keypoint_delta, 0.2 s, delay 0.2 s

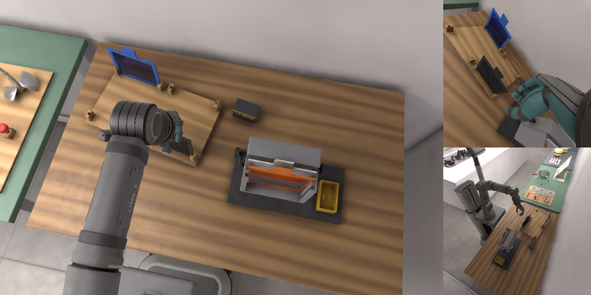R -111 675 266, 3 96 -28, 25 26 93, 21, tips 12 23 104, 18 56 106, 3 56 105. Base. Camera 923, 0 94 35, 100 0 0

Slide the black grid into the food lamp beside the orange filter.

R448517540569483485580480491t500500500i500501500m500502500 B500500500
